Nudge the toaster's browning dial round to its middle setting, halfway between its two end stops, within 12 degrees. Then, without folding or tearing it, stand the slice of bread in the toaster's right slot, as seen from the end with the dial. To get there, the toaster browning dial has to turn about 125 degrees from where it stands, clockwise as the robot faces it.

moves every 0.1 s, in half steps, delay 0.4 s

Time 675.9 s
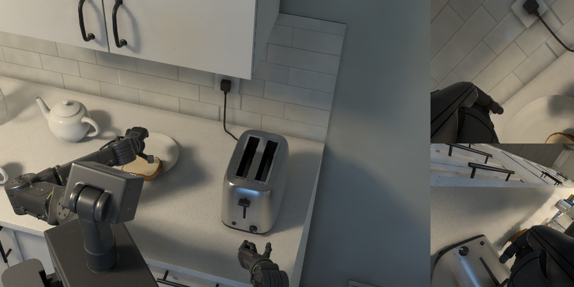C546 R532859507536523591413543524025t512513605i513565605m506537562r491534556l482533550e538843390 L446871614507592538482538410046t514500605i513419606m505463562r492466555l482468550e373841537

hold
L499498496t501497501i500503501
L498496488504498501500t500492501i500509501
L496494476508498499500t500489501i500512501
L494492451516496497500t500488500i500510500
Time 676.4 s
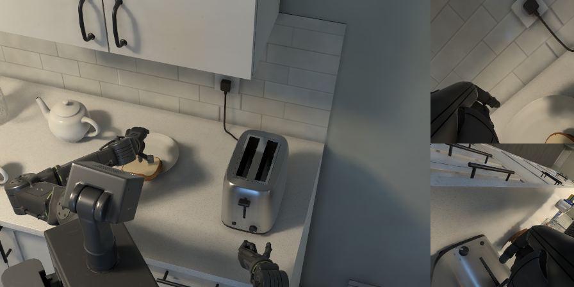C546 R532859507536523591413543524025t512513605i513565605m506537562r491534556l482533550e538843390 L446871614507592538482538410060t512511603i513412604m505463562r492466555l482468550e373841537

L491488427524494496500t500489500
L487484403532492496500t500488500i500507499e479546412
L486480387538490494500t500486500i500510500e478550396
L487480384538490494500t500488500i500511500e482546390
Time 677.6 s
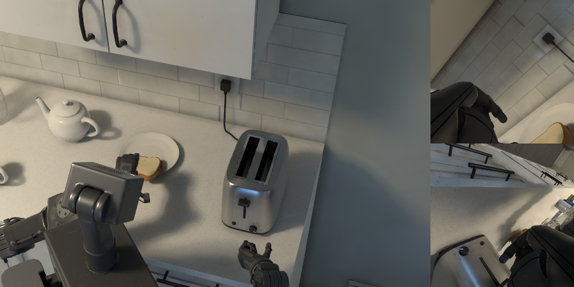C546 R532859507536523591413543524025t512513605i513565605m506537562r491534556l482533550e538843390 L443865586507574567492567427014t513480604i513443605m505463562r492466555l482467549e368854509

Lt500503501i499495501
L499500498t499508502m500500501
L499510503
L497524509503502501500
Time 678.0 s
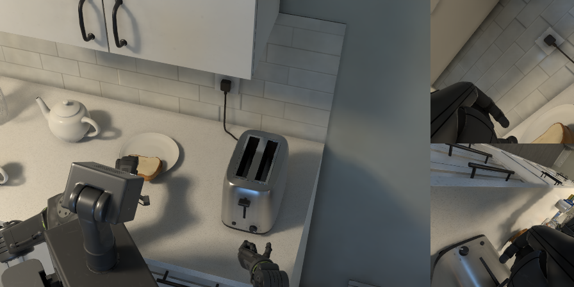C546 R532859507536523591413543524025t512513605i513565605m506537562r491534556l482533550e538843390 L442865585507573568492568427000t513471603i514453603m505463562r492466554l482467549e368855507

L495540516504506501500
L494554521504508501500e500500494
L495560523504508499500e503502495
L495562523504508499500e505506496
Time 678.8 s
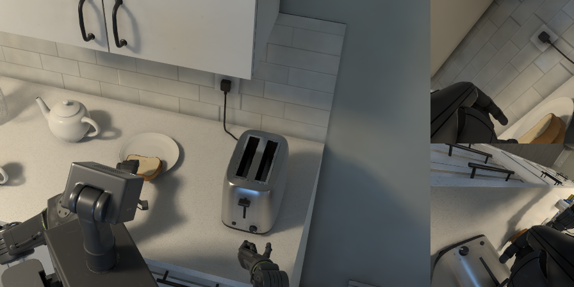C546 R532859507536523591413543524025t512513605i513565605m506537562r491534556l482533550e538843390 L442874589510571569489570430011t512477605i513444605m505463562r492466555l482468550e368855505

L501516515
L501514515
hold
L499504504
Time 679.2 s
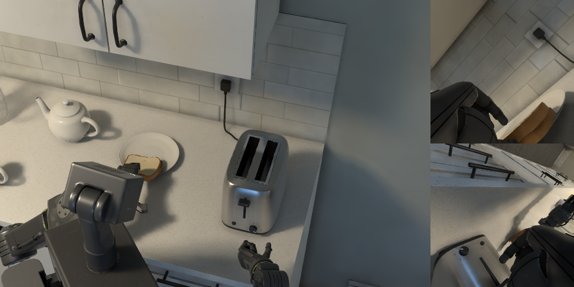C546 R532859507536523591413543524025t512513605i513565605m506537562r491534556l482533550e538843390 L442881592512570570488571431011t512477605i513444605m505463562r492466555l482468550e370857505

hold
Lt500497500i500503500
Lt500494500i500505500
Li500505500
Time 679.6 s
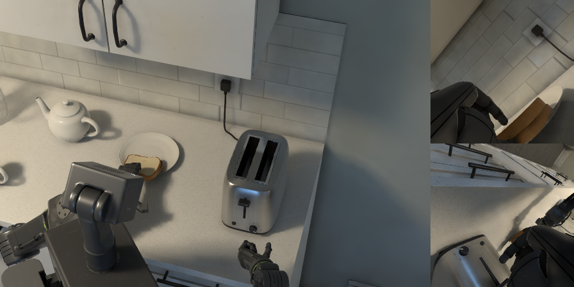C546 R532859507536523591413543524025t512513605i513565605m506537562r491534556l482533550e538843390 L442883595512570570488571431011t512477605i513444605m505463562r492466555l482468550e371858506

Lt500495500i500505500
hold
Lt500497499i500504499m500500499r500500499l501499499
Lt501496499i501504499m500500498
Li501504499m500500497r500500498l500499498
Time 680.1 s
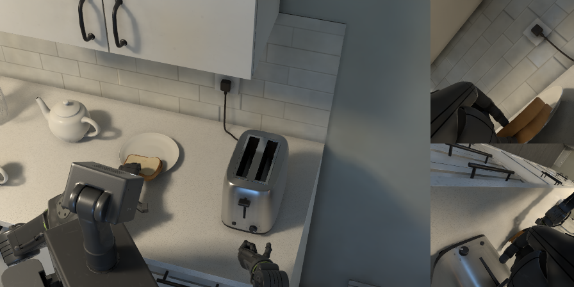C546 R532859507536523591413543524025t512513605i513565605m506537562r491534556l482533550e538843390 L442883595512570570488571431005t512473605i513448606m505463562r492466555l482468550e371858507

L499496498t500497499
L499494498l500500499
Lr500500499
L499494498
L499494496
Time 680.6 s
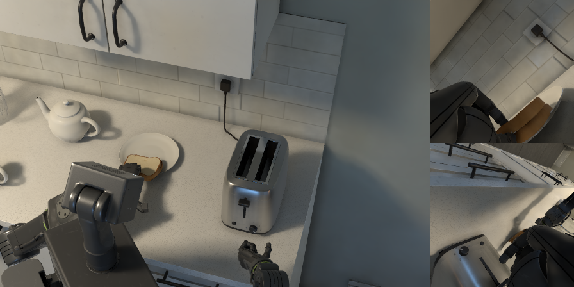C546 R532859507536523591413543524025t512513605i513565605m506537562r491534556l482533550e538843390 L442883595512570570488571431000t513470604i514452605m505463560r492466554l482467548e371858507

hold
hold
hold
L499488503498500501500
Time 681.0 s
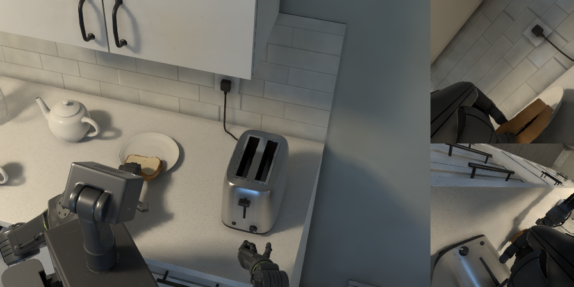C546 R532859507536523591413543524025t512513605i513565605m506537562r491534556l482533550e538843390 L442882595512570570488571431000t513469604i514452605m505463559r492466553l482467548e371858507

L500476506494500500500
L503468516490500501500
L508466529488498502500
L511476545488496502500e509482566
L513486559488492502500
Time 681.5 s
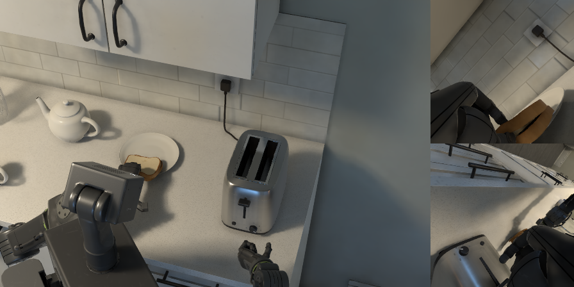C546 R532859507536523591413543524025t512513605i513565605m506537562r491534556l482533550e538843390 L442882595512571570488571430000t513469604i514452605m505463559r492466553l482467548e371858507

L516496568490492501500
L518504572490492501500
L518510574490494501500
L518512572490496501500e536490564
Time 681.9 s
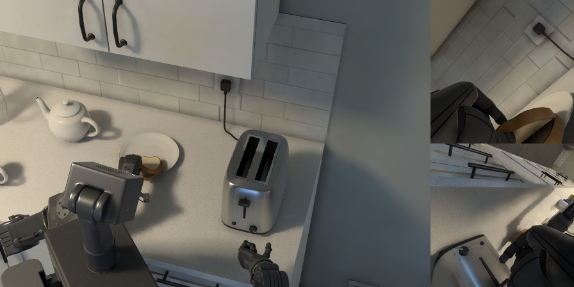C546 R532859507536522591413543524025t512513605i513565605m506537562r491534556l482533550e538843390 L443877599511575566488566426000t513469604i514452605m505463559r492466553l482467548e370855514

L514516569492498501500
L510518562492500501500
L507518553
L506516542t500499500
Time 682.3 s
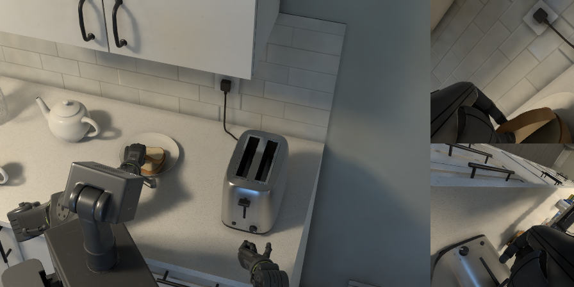C546 R532859507536523591413543524025t512513605i513565605m506537562r491534556l482533550e538843390 L446878610507579561491562422000t513469604i514452605m505463559r492466553l482467548e376855525

L502510527498500501500t500502501i499498500
Lt500507501i499493500m500500502r500500502l500500501
Lt500511500i499489500
Ll500500501
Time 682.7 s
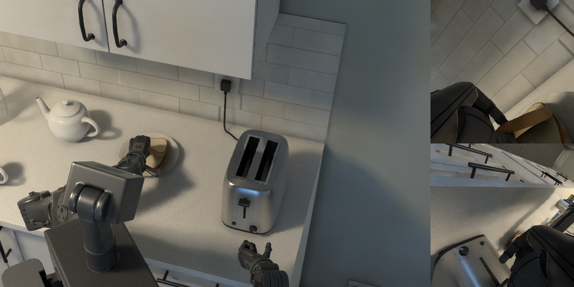C546 R532859507536523591413543524025t512513605i513565605m506537562r491534556l482533550e538843390 L448882621507581558491558419000t513469604i514452605m505463559r492466553l482467548e381853533

L499498498m500500501r500500501l500500501
Lt500502500m500500501r500500501
hold
Ll500500501
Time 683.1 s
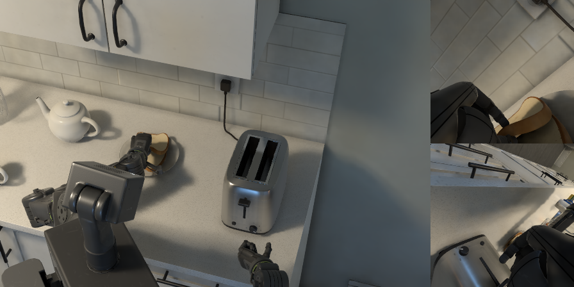C546 R532859507536523591413543524025t512513605i513565605m506537562r491534556l482533550e538843390 L448883625506582557491557418007t513475605i513447605m505463561r492466554l482467548e383853535

hold
hold
L498496488
L497492478t500498500i500502500
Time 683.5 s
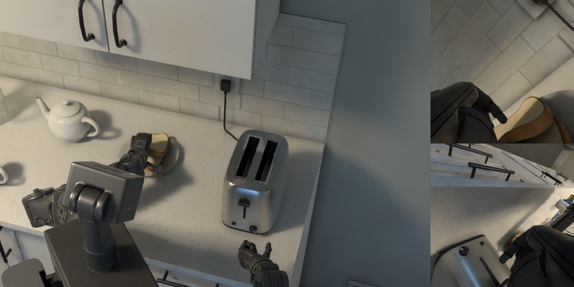C546 R532859507536523591413543524025t512513605i513565605m506537562r491534556l482533550e538843390 L449883625506582557491557418016t512480604i513441605m505463562r492466555l482467550e383853535

L495488466t500497500m500500499l501500499
L495482460502500499500t500498500i500501500m500500501l501500500
L494466451504500499500t500497500i500502500m500500499l500500499e474496479
L492452444508500499500t500501500i499500500m500500501l500501500e468492475
L489446434510504499500t500501500
L482446426510508499500t500501500l500500501
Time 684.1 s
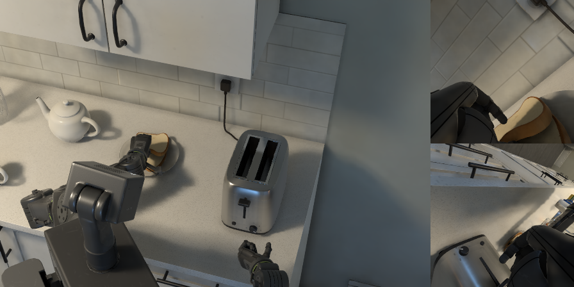C546 R532859507536523591413543524025t512513605i513565605m506537562r491534556l482533550e538843390 L448883622506582557491557418014t513479604i513442605m505463562r492466555l482467550e382853533

L470454411512518498500
L459460402512526498500
L454468399512530498500e420462398
L456474407511530496500e434468389
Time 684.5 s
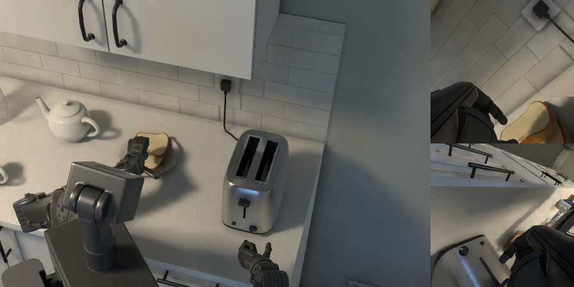C546 R532859507536523591413543524025t512513605i513565605m506537562r491534556l482533550e538843390 L447876614507580559491560420013t513478604i512443605m505463562r492466555l482467550e377852529

L465482427509524497500e455480401
L474488447508518497500e475492420
L484492470e487498449
Le496500474
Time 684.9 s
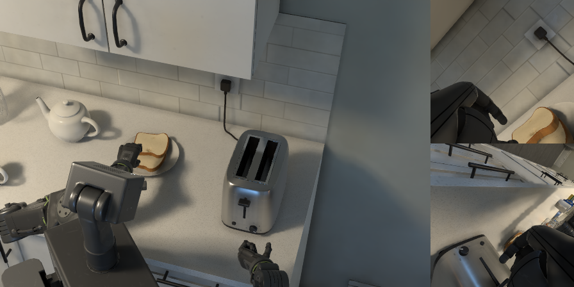C546 R532859507536523591413543524025t512513605i513565605m506537562r491534556l482533550e538843390 L442870600515576563482564426013t513479604i512443605m505463563r492466555l482467550e366849516

hold
L499498496
hold
hold
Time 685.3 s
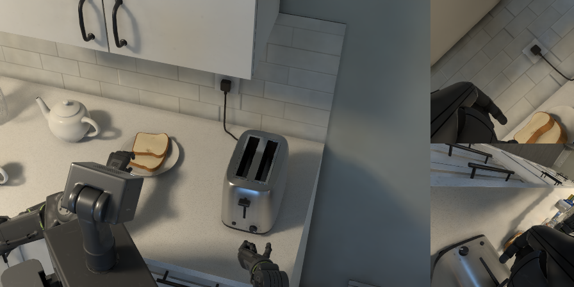C546 R532859507536522591413543524025t512513605i513565605m506537562r491534556l482533550e538843390 L438868590523573564475568431013t513479604i512443605m505463563r492466555l482467550e360846503

Lt504498500i500497501
Lt524487498i500482500m499499512r500501506l500500501
Lt540471487i503458492m497475539r499494527l500501511
Lt539457474i507447480m497431537r495461545l494483533
Lt517451464i509457477m498415512r495423528l486446531
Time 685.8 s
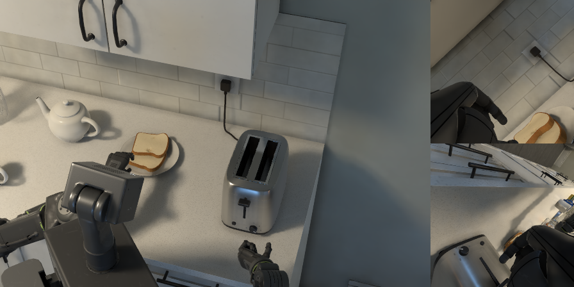C546 R532859507536523591413543524025t512513605i513565605m506537562r491534556l482533550e538843390 L438867590524573564475568431013t513479604i512443605m505463563r492466555l482467550e360846502

Lt495459468i507478484m501435488r495423502l482435511
Lt491476481i504491492l488449491
Lt496492492i501500500m501494495l497479489
Lt498506505i495518515m500516509r500504503
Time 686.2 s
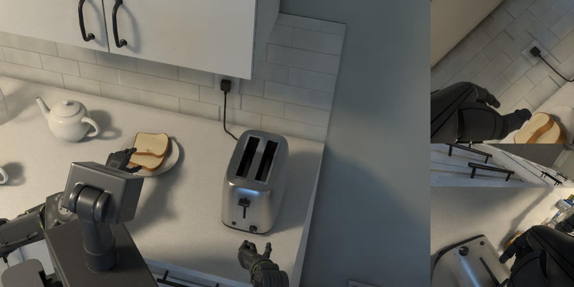C546 R532859507536523591413543524025t512513605i513565605m506537562r491534556l482533550e538843390 L438867590524573564475568431019t552454594i515404599m503440602r491460584l482467565e360846502

Lt493518511i492546525m499556513r502541514l502516509
Lt483530511i493568519m501581486r505574496l509551507
Lt474538501i497557508m502566465r505570468l514563483
Lt477531495m502532463r503540456l512547468
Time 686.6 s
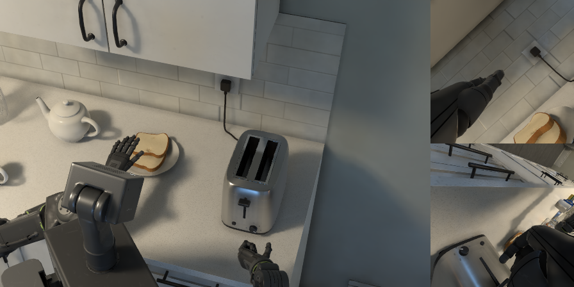C546 R532859507536523591413543524025t512513605i513565605m506537562r491534556l482533550e538843390 L438867590524573564475568431024t551415563i522381583m504376591r486384587l465401576e360846502

Lt485520494r501511470l508518470
Lt493508497m500502494
Lt497503498i500503499m500500496l501500495
L499500504498500501500t497502498i500503499r500500499l500500496
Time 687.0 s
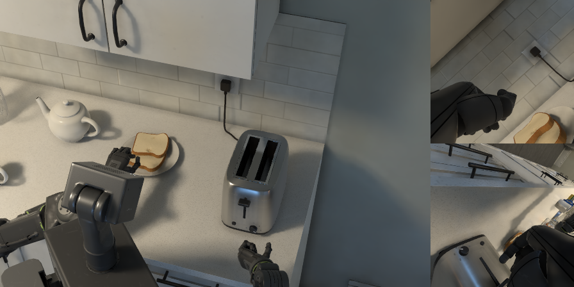C546 R532859507536523591413543524025t512513605i513565605m506537562r491534556l482533550e538843390 L438867590524573564475568431000t535442574i513444608m504456584r490455586l473450583e360846502

L504502518496498501500i501504499l500499497
L509506541492496503500
L516512573487490504500
L523516600478488505500
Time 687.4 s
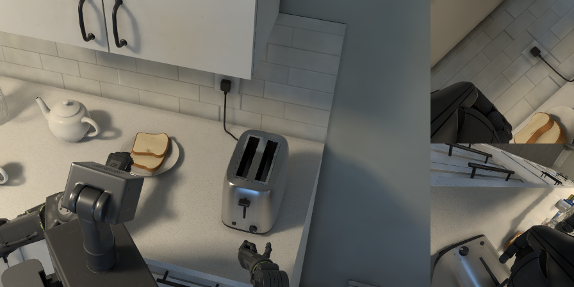C546 R532859507536523591413543524025t512513605i513565605m506537562r491534556l482533550e538843390 L438867590524573564475568431000t520461569i514456606m505464565r491466556l481468553e360846502

L527520620475484506500e543472644
L531520631473482507500e556462650
L532520635471482508500e568454648
L533518637471482508500e579444642
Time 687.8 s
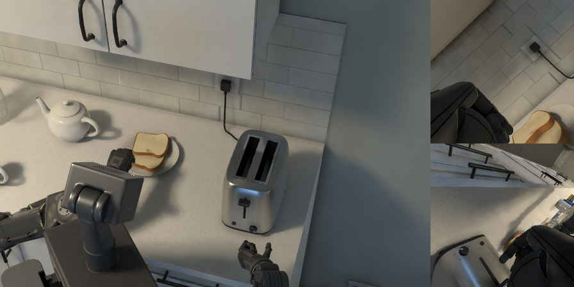C546 R532859507536522591413543524025t512513605i513565605m506537562r491534556l482533550e538843390 L439869595522576561475565428000t518463567i515460605m505463563r491466556l481467550e361846509

L533518637471482508500e589436635
L528518630473482507500e595432620
L523518619475484508500e597440601
L513518597479486507500e585462571
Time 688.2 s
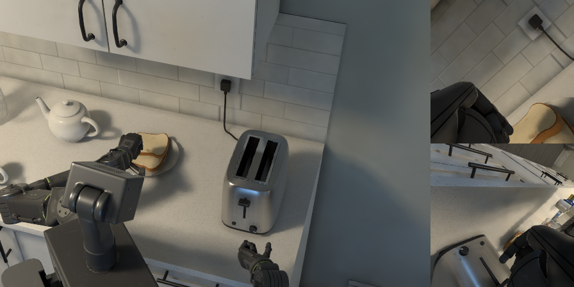C546 R532859507536523591413543524025t512513605i513565605m506537562r491534556l482533550e538843390 L444873615515585551480553418000t518463567i515460605m505463563r491466556l481467550e369841532

L505522572483490506500e570486544
L501528548486494503500
L502536531486498503500
L503538514488500502500
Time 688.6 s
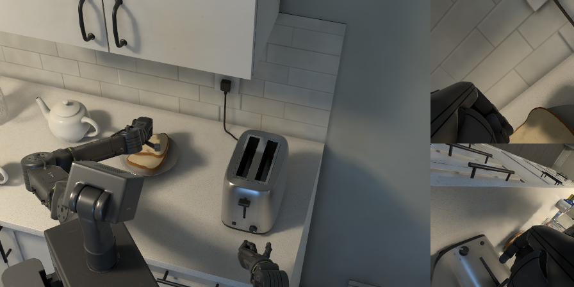C546 R532859507536523590413543524025t512513605i513565605m506537562r491534556l482533550e538843389 L449878636507592538486538409000t518463567i515460605m505463563r491466556l481467550e384832552

L501530496492500501500
L499522477
L494514464498500501500
L492512456498500501500
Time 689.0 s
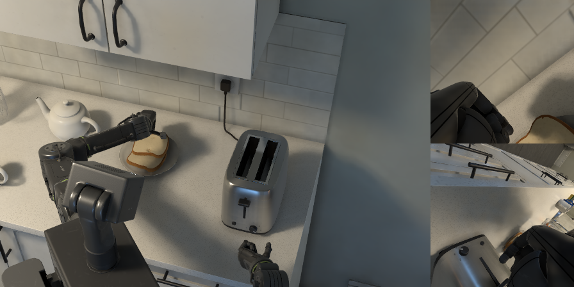C546 R532859507536523591413543524025t512513605i513565605m506537562r491534556l482533550e538843389 L450883646503596529489530405000t518463567i515460605m505463563r491466556l481467550e393831557

L491512453
L492512450496500501500
L492510450
L494506451
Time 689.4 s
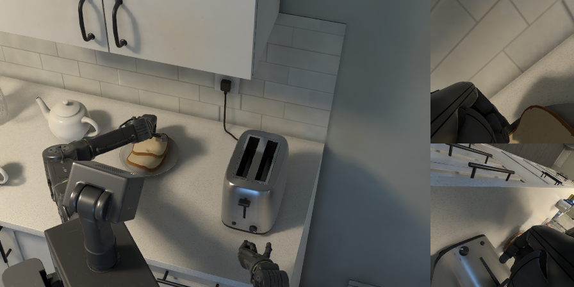C546 R532859507536523591413543524025t512513605i513565605m506537562r491534556l482533550e538843389 L450888644503597526489526404000t518463567i515460605m505463563r491466556l481467550e394833557

L494502449497500499500
L494500449497500499500i499500500e474484492
L494498449496500499500e474484492
L492498452e479488492
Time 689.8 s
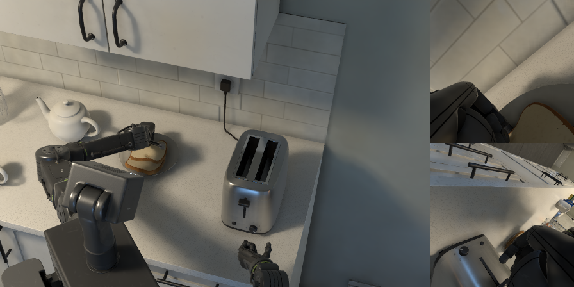C546 R532859507536523591413543524025t512513605i513565605m506537562r491534556l482533550e538843389 L449890637502597525489525404000t518463567i515460605m505463563r491466556l481467550e390832555

L492498452i500501500
L493498454
L493498454
L494498456
